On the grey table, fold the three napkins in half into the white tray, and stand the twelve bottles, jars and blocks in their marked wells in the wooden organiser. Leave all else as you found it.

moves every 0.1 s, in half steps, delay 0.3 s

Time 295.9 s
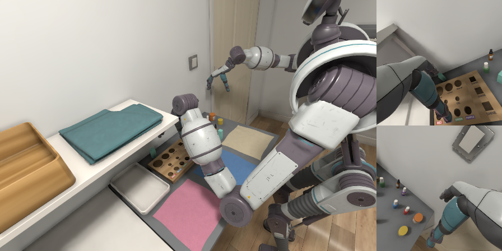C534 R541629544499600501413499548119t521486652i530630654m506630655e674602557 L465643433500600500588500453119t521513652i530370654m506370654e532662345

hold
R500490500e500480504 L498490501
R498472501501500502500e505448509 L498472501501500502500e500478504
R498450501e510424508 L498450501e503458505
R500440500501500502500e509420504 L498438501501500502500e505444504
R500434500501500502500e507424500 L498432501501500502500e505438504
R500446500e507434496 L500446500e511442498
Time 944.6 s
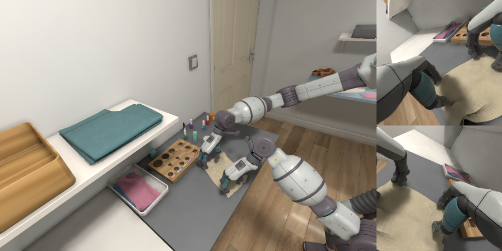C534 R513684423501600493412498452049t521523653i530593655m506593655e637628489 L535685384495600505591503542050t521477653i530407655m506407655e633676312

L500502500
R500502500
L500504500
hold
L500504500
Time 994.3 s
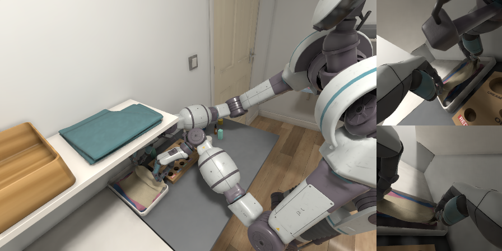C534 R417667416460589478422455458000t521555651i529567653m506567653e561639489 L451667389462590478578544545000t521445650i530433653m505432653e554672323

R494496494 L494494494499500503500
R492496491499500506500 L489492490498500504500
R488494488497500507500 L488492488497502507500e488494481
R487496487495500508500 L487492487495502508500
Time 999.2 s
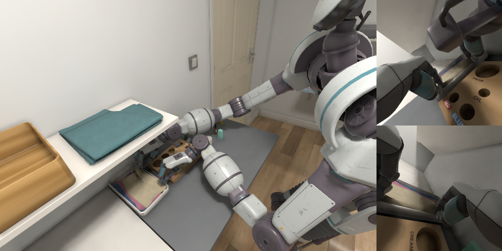C534 R420679422457587476423451459000t521555650i529567653m506566652e567641492 L454679394457587476576549543000t521445651i530433653m506432653e558673324

R498500497 L498500497
R496502493 L496502493
R491502489501500502500 L492502491498500501500
R490502487 L488502488
R489502486499500503500t502504499i500494499m500500501 L487502487499500503500e491496485
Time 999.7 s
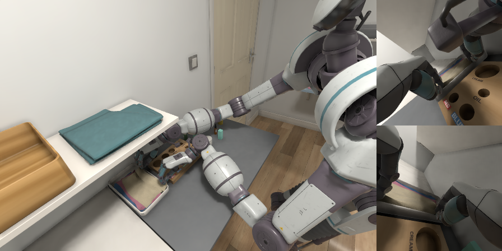C534 R420679421457587476423451458000t520555650i529567653m506566652e566641492 L454679393457587476576549543000t521445651i530433653m506432653e558673323

R486504485t502499500i500498499m500501501 L486504485499500503500
R486506485499500503500t502498501i500498500m500502501 L486504485498500504500
R486504485499500503500m500501501 L485506483
R489508486499500503500 L485508483498500501500
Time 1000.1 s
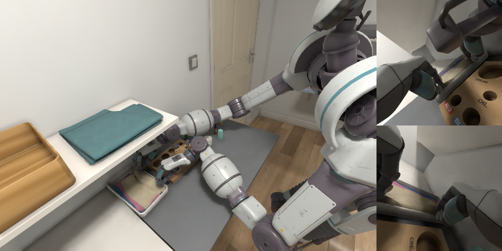C534 R417679419456586476424450458000t520554651i530567654m506567653e564641489 L451679391456586475575550543000t521445651i530433653m506432653e557673321

R488510484498500504500i500498499 L485510483498500501500
R488512484t502501500 L485512483497500502500
hold
R494510494 L490510492500500500500
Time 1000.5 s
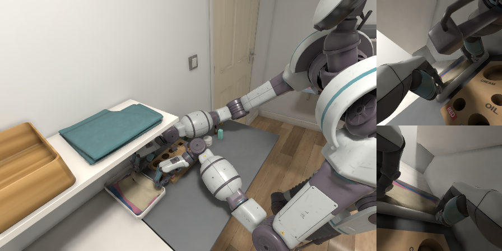C534 R415679416454585475426447459000t520553651i530567654m506568654e562642487 L449679388454585474574552542000t521445650i530433653m506432653e556672319

hold
R495510496
R497504499 L497502499500500500500
hold
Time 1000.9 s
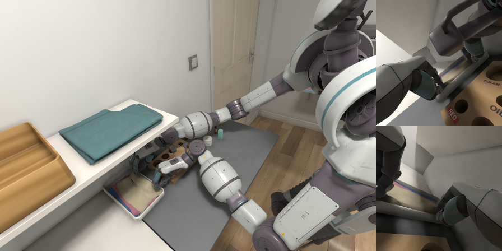C534 R414679415453585475426447459000t520553651i530567654m506568654e562642486 L448679387454585474574553542000t521444650i530432653m506432653e556672318

hold
hold
hold
R498498501 L497498499
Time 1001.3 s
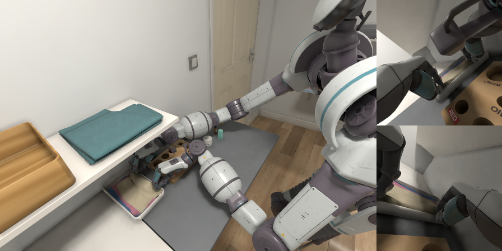C534 R414679415453585475426447459000t520553651i530567654m506568654e562642486 L448679387454585474574553542000t521444650i530432653m506432653e556672318

R498492501501500497500t502499501i500499500 L498494501501500497500
R498484501503500493500t501495501i500502500m500503500 L498488501
R498478501504500491500t501494501i500503500 L500486500501500497500t501495498i499506498m500502499
R496476500505500490500t501490501i500506500m500506500 L500488500502500496500t501500500i499503499m501500500
R493476497505500490500t500495501i500503501m500502501 L499490498503498493500t501501501i499502500
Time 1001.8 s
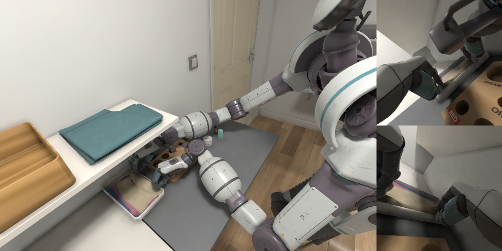C534 R414678415454586475425448459000t521552652i530568654m506568654e561641486 L448679387455585475574552542000t521445650i530433653m506432653e556672318

R490478495505500490500t500495501i500505501m500504501 L498492497
R487482494507500489500i500502500m500502500 L498496497502500496500m499500500
R483482492507500489500t500495500i500505500m500505500 L495498496502500496500i500503499
R482482490505500490500t500499500i500501500m500500499 L494496494502500496500m500501500
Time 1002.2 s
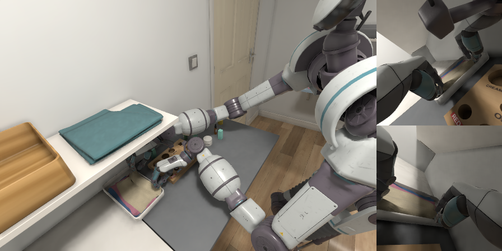C534 R413674415461589479421455457009t521543653i530573655m506573655e557638486 L448676387458587476576549543000t521447651i530432654m507432653e555672320

R484486493504500491500t500497500i500503500m500503500 L495498496502500496500t501498499i500503499m500501500
R490492495503500493500t500495500i500505500m500505500 L498500497
hold
hold
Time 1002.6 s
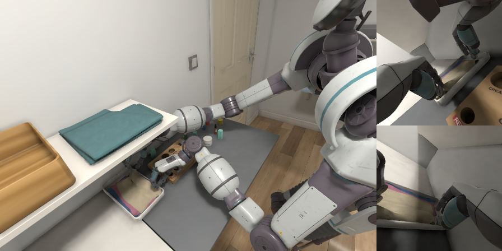C534 R410670413468593482418463455016t521540653i530576655m506576654e550634483 L447675386460589477577546544000t521447652i530433654m506432653e555672320

hold
hold
hold
hold
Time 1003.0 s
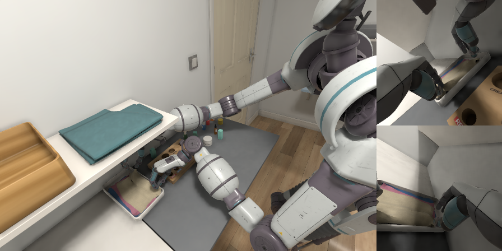C534 R409669413470594483418466455026t521535653i530581655m506581655e549633483 L447675386460589477577546544000t521447651i530433654m506432653e555672320

R499502498502500496500t500501500i500499500m500499500 L499500498502500496500
R498504497504500495500t500502500i500498500m500498500 L499500498503500493500
R495504496505500492500t501504499m500499499 L497500499505500492500
R498506497505500492500t501508498i500495499m500498499 L496502498505500490500
R497504495505500490500t500502500i500498500m500498500 L496502498507500489500
R497510495507500489500t500502500i500498499m500499500 L499502498507500489500
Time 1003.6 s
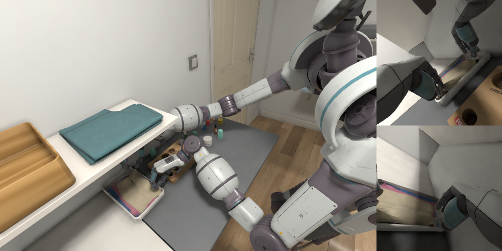C534 R409670412472595485417468454023t521536653i530580655m506580654e547632482 L447675386463590479579543545000t521447651i530433654m506432653e554672320

R496510493507500489500t500497501i500500501m500500501 L498502497506500487500
R497512495507500489500t500501500i500497500m500497500 L496502498506502487500e490496504
R495512496507500489500m500496500 L496502498507500489500
R497514495507500489500t500502500i500498500m500499500 L496502498507500489500
